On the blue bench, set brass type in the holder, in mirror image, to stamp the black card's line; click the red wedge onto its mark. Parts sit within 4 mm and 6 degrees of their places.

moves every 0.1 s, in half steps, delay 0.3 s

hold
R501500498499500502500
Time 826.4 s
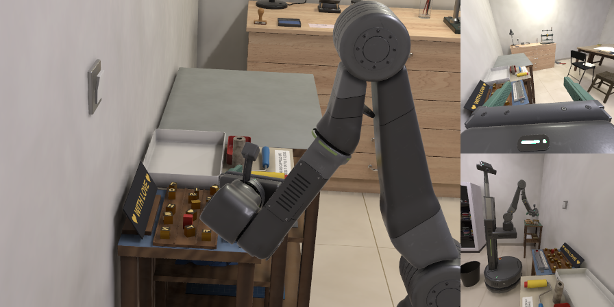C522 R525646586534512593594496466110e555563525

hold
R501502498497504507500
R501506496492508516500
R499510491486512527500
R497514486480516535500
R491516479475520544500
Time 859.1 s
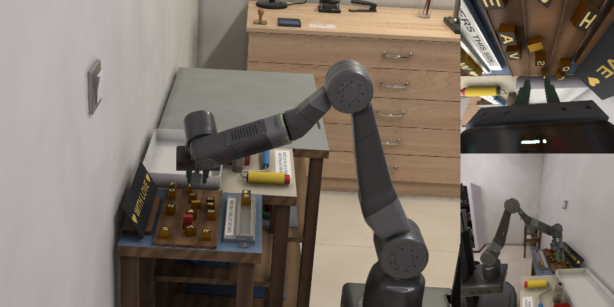C522 R487708708496583556400500493028e572623659

R502528501
R502522501
R503514499500500500479
R503506499
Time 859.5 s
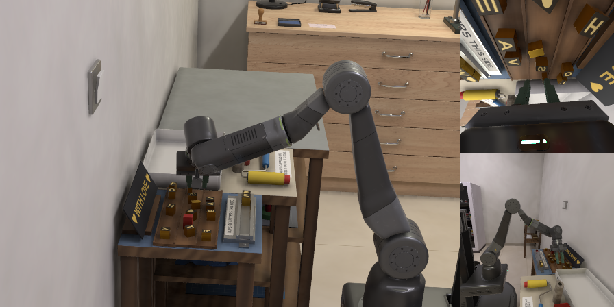C522 R487713709496583556400500493028e570624659

hold
hold
hold
hold
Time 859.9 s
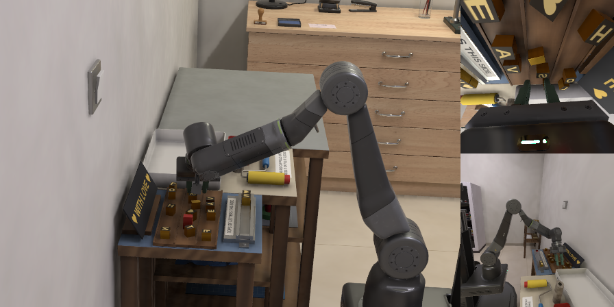C522 R487715708496583556400500493022e569624659

hold
R500484500
R502468501
R504450500500498500500
R508442497500494500500
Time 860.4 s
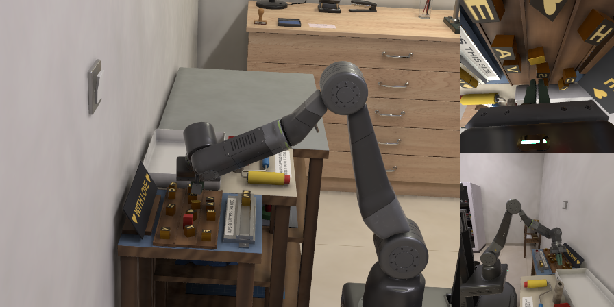C522 R487715708496583556400500493004e569624659

R514452490500480500500
R526470486500466500500
R542486479500446500500
R554496471500428500500
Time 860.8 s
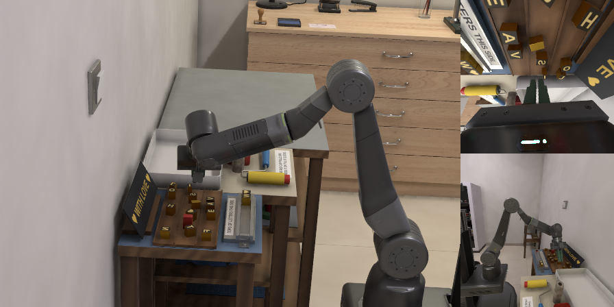C522 R488704708494583556401500489004e576621658

R562498466500416500500
R565500463500414500500
R563500464500418500500
R558500466500424500500
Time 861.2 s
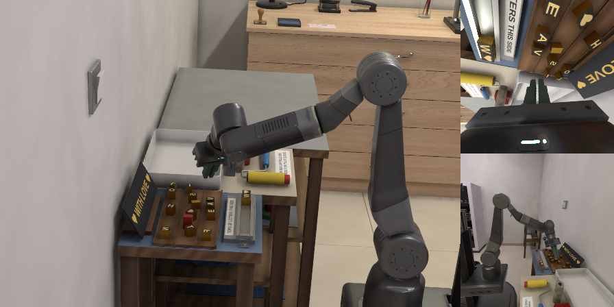C522 R497702703471583548415500447004e600616658

R554504469500428500500
R552512470501432498500
R541518475501444498500
R529522481501460498500
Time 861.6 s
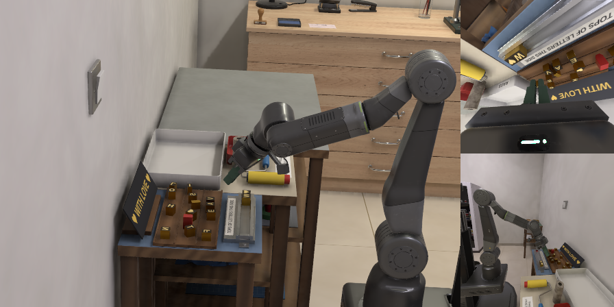C522 R510702695448582523459500409004e622615656

R515520489500478500500
R507516494498490499500
R503510499
R500504500501500498500
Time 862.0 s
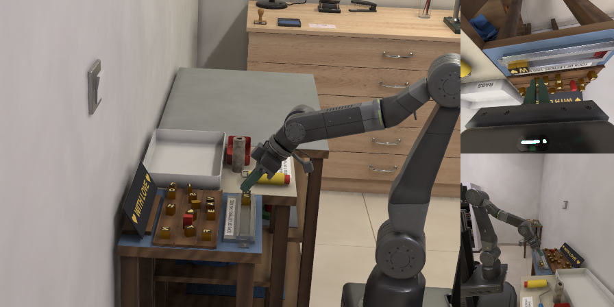C522 R518706691443582504494500400004e626616654

hold
hold
hold
hold
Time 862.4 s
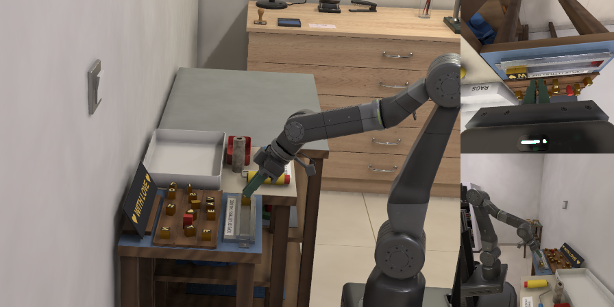C522 R519708690444583502496500400004e626616654

hold
R499500502
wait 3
R495496502500500500529
R487492506500498500500
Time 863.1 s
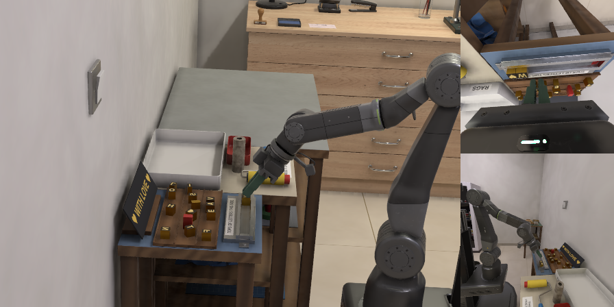C522 R518708691444583502496500400004e625616654

R470488517
R450486530500496500500
R423488546499494502500
R402494557499492502500
R392502564499492502500
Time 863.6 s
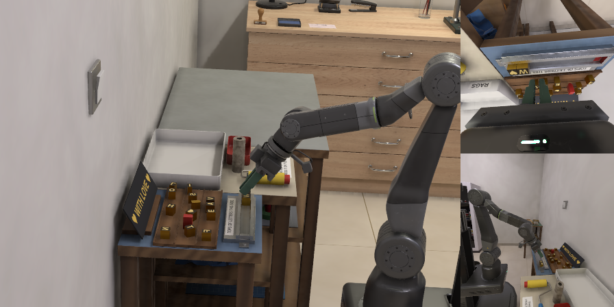C522 R514706693444583502497500400030e619615655

R395506563501494503500
R414510551501494503500
R437512536
R464508521499498502500
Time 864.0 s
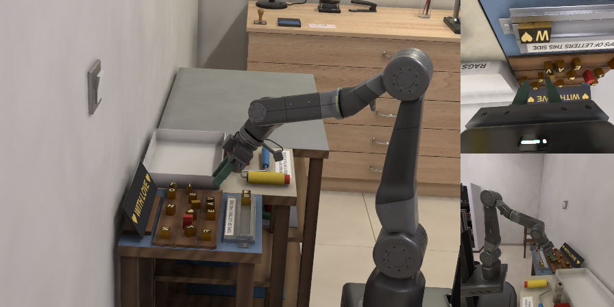C522 R493705706443582498503499400033e595616664

R484504509
R497500503
R500500500502500501500
hold
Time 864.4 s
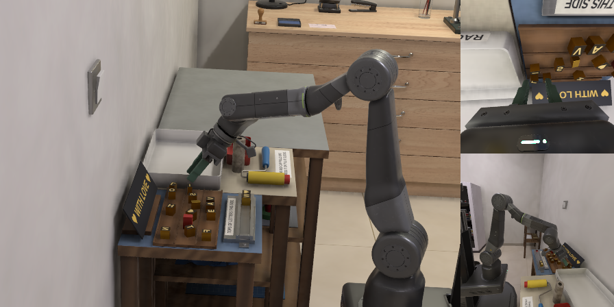C522 R481707713442582496506499400033e585619669

hold
hold
hold
R503498497
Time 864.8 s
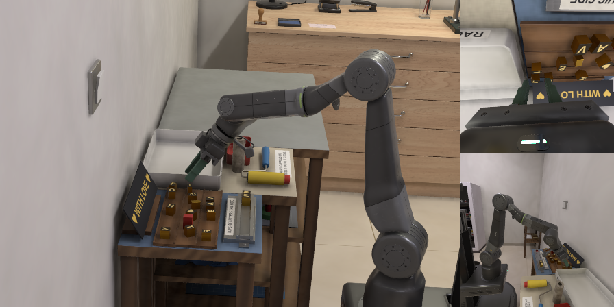C522 R481708713442582497506500400033e585619669

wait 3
R503508499500496500500
R503518499500492500500
R501526498
R501526498500498500500
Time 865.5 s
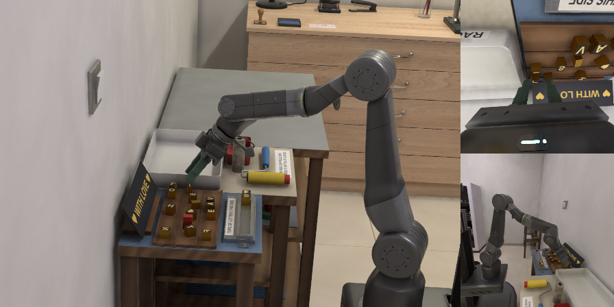C522 R481708713442582497506500400033e585619669

R501522496
R503516499
hold
hold
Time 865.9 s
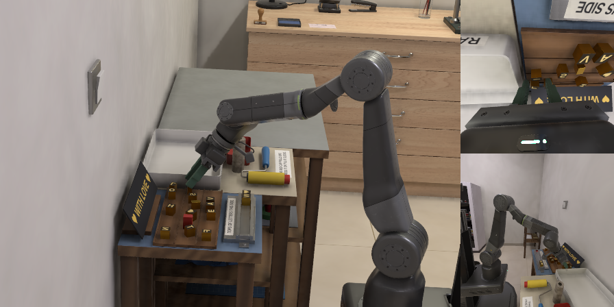C522 R481713713442582494509500400033e582620670

hold
R501498498500500500481
hold
hold
hold
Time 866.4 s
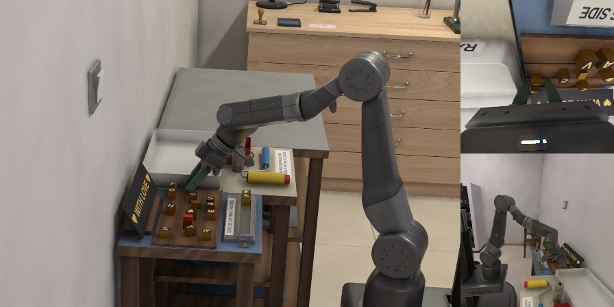C522 R481715713443582494509500400033e582620670

hold
hold
R502500501500500500492
hold
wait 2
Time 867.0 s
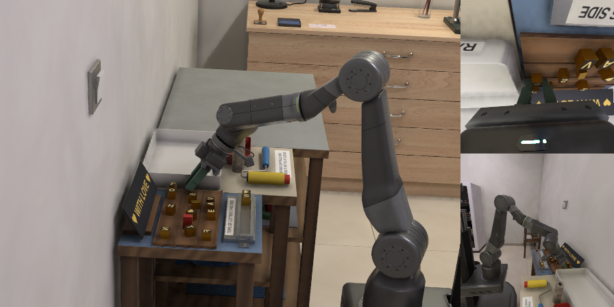C522 R481715713443582494509500400021e582620671

R501484498
R501468498
R503448497
R505440498500506500500
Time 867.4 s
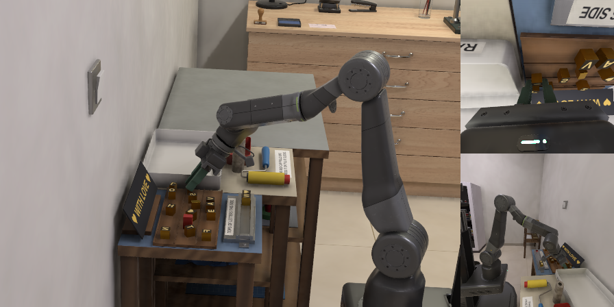C522 R481714713443582494509500400021e582620670

R514450492501518503500
R524470488499530502500
R537486482500546500500
R545496476501558498500
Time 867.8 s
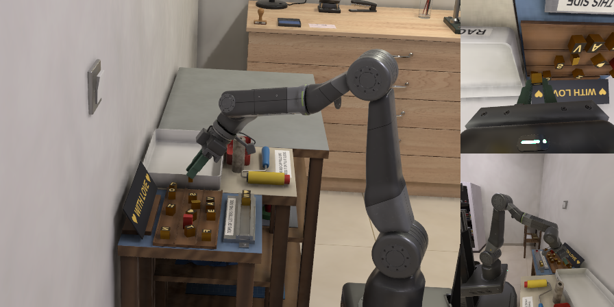C522 R482703712442582498504500400021e588618667

R548498473500562500500
R548498475500562500500
R548500475500562500500
R550500474499566502500
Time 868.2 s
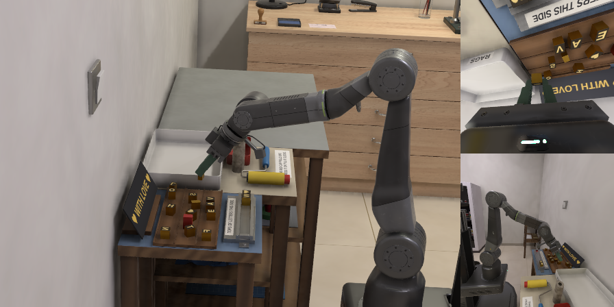C522 R491702708446582520465500406021e599616660

R555498474499572502500
R560498471500578500500
R563500468500582500500
R564504466500580500500
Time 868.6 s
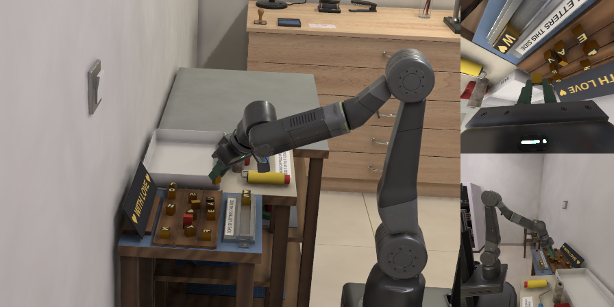C522 R502702702462582543425500433021e605615658

R558510471500572500500
R547518477500558500500
R532524484498540499500
R516522491498522499500
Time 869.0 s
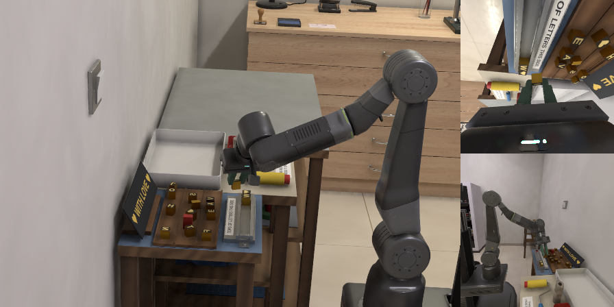C522 R515702695490581557401500484021e603615656

R508516497498510499500
R503508499
hold
R501500498
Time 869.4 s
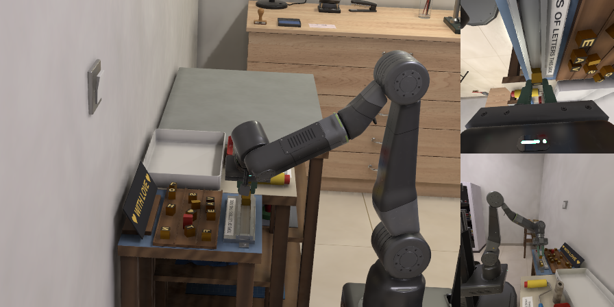C522 R519707693502582558400500504021e598616655

hold
hold
R502508501
R502514501
R500518500
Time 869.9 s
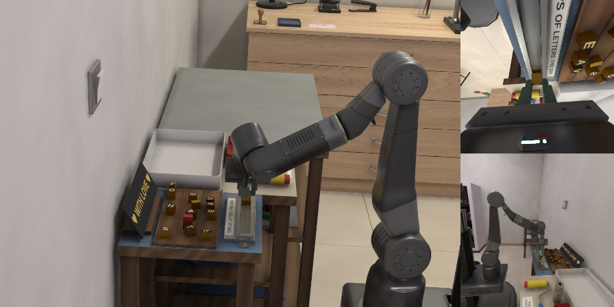C522 R520707693502582558400500504021e598616655

R500518500
R500518500
R500514500
R502510501
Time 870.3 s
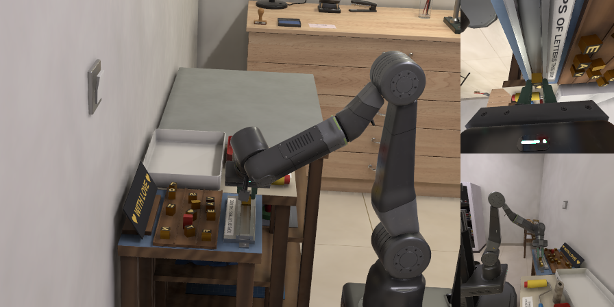C522 R520711693502582558400500504021e596616655

R502506501
hold
hold
hold
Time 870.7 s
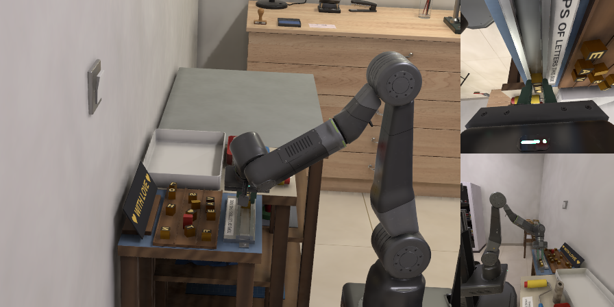C522 R519713693502582558400500504021e595616655

hold
R503500499500500500512
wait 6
R500498500
hold
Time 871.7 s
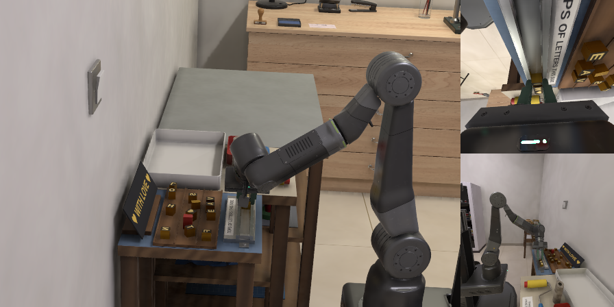C522 R520714693502582558400500504033e595616655

R500488500
R500476500
R499464497
R494460493500498500500
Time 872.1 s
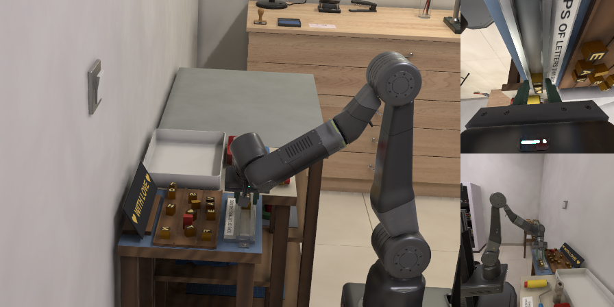C522 R519713693502582558400500504033e595616655

R482466480500492500500
R468478466500486500500
R449490449498478499500
R432498432498470499500
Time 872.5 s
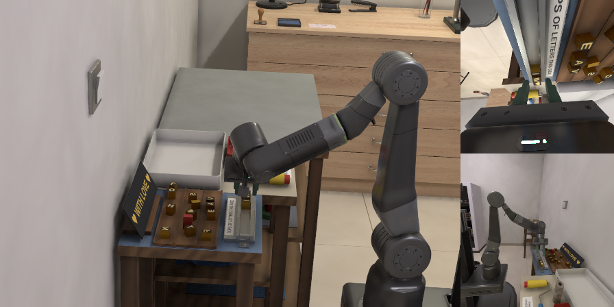C522 R518705691500582557400500501033e598616655

R421502419498466499500
R415502413497464501500
R418504416496464500500
R426508425496466499500
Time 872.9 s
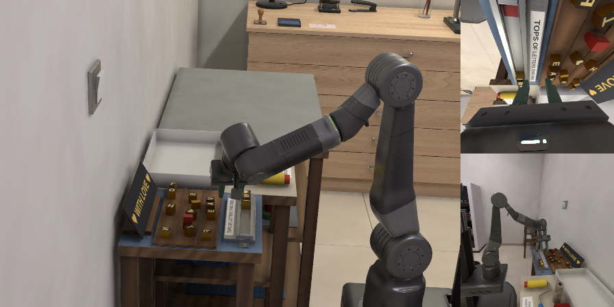C522 R504704677490582556402500481033e592617652

R441512441498474499500
R458512459497482501500
R477508476497488501500
R491506490
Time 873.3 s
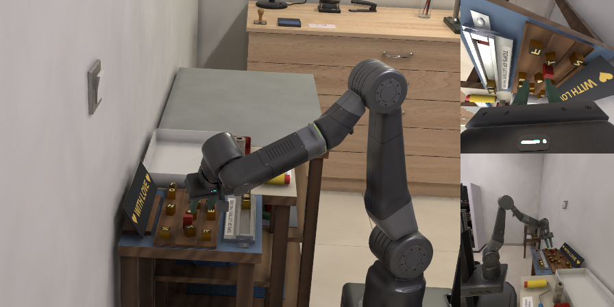C522 R488706661478583550409501459033e583620646

R497502497
hold
hold
hold
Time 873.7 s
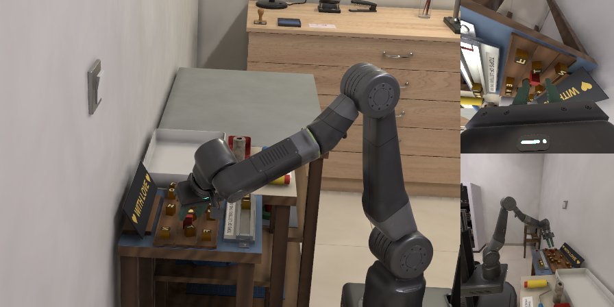C522 R484708658475584548411500454033e581620645

hold
hold
R501500503
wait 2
R502498501
hold
R502504501
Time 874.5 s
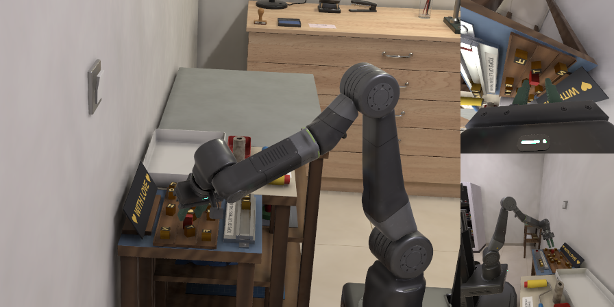C522 R484708658475584548411500454033e581620645

R503512499
R503520499
R502526501
R502524501
R502518501
R502510501500500500481
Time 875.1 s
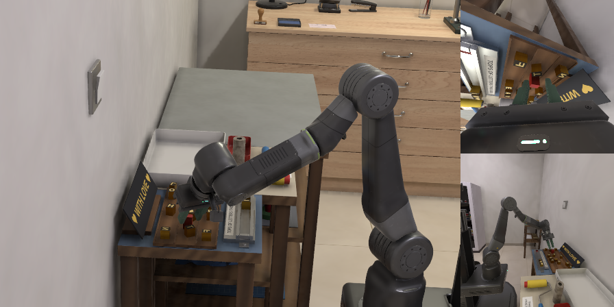C522 R484711658475584548411500454033e579621645

hold
hold
hold
hold
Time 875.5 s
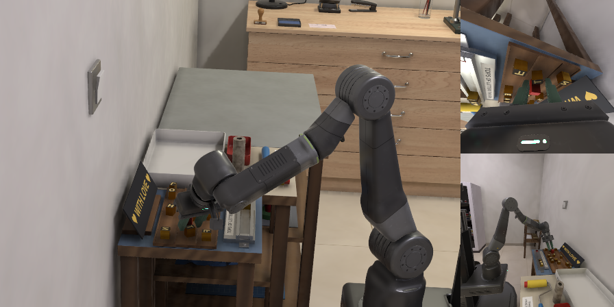C522 R484714658475584548411500454033e578621644

hold
R502490501500500500492
R502476501
R502460501500498500500
R502444501500496500500
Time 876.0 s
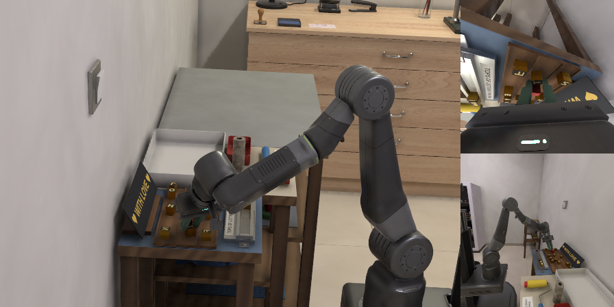C522 R484714658475584548411500454021e578621644

R505444504500490500500
R512460509500478500500
R517480517502462501500
R524492522500444500500
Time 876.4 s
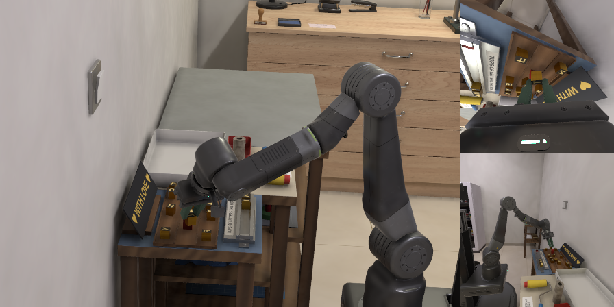C522 R485704658473584547413500451021e583619646

R529496526500430500500
R534498530499422502500
R534498528500424500500
R531498526500430500500
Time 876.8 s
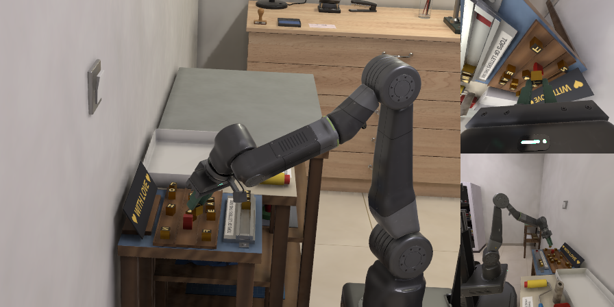C522 R489701662457584534438500421021e597616653

R528500523501436498500
R528500523501438498500
R528500521503436499500
R528498521502436501500
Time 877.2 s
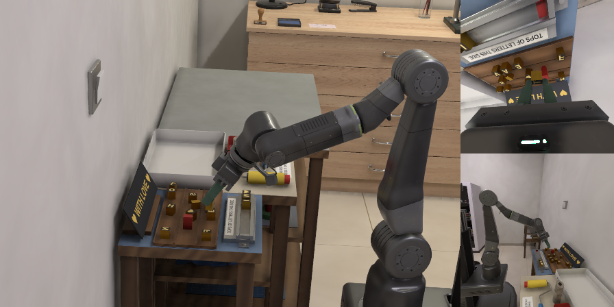C522 R496701668446584507486499401021e611615657

R531500520501434498500
R532498523500430500500
R536500524500424500500
R541500528500416500500
